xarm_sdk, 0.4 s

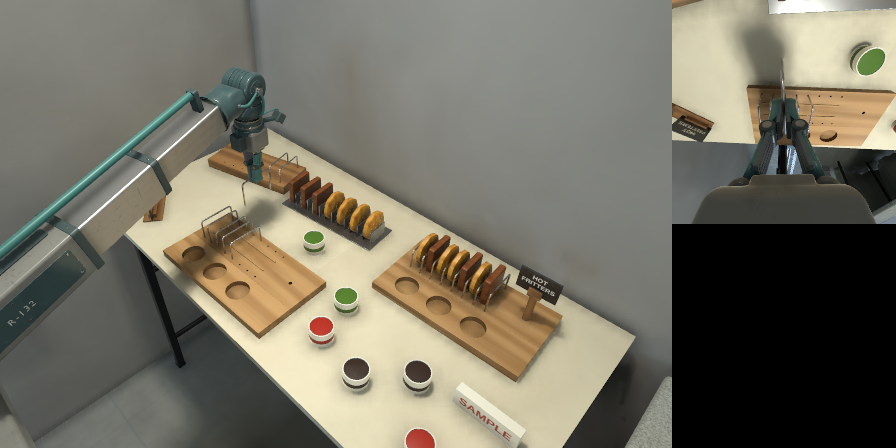R 792 166 943, 0 0 -100, 10 -99 0, 3. Base. Camera 224 -673 1636, 54 54 -65, 70 -71 0
arm.set_servo_cartesian([791.7, 165.8, 942.9, 180.0, -0.1, 6.0])
arm.set_gripper_position(23)
base.move(0.0, 0.0, 0.0)

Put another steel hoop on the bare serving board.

arm.set_servo_cartesian([709.4, 85.6, 921.8, 179.8, 0.1, 2.0])
arm.set_gripper_position(0)
base.move(-0.2, 0.0, 0.0)
